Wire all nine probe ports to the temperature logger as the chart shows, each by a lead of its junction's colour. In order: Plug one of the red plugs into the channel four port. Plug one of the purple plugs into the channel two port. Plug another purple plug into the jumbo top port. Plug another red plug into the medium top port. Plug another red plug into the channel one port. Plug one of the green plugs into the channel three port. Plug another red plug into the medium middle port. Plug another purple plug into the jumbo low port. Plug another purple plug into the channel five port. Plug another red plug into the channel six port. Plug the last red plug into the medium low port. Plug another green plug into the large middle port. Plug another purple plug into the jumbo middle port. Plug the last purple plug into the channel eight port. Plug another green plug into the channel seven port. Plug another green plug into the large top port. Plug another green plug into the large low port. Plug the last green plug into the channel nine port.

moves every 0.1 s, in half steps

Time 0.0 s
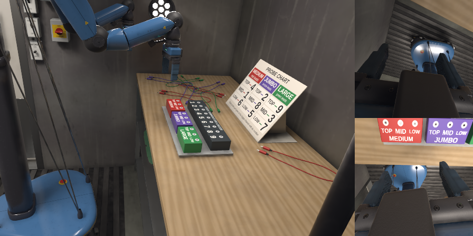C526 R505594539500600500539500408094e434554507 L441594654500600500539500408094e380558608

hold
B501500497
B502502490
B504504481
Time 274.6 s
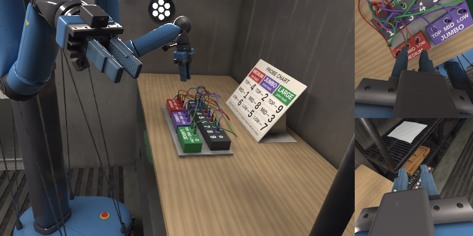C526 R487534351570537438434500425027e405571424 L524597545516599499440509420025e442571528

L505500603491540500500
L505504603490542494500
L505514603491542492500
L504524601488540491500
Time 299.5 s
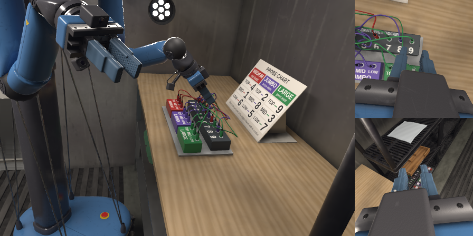C526 R487534351570536438434500425027e405571424 L544594478564577509513500401027e448571523

hold
hold
hold
hold
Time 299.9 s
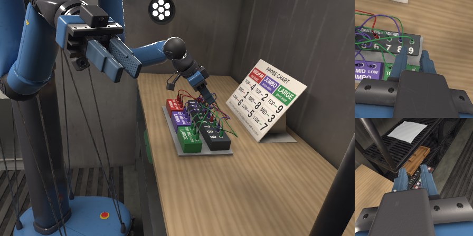C526 R487534352570536438434500425027e405571424 L544594478564577509513500401027e448571523

done
